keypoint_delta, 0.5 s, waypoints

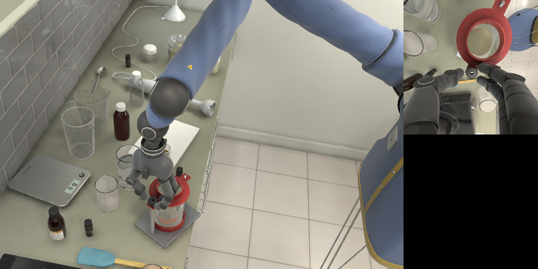R -58 941 794, 0 100 -1, 94 0 -34, 29, tips 0 -26 176, 15 25 178, -15 25 178. Base. Camera 2022, 6 66 75, 100 -8 0

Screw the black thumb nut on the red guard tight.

R501503500508500496491500502t500504500i500495500m500495500 B500500500
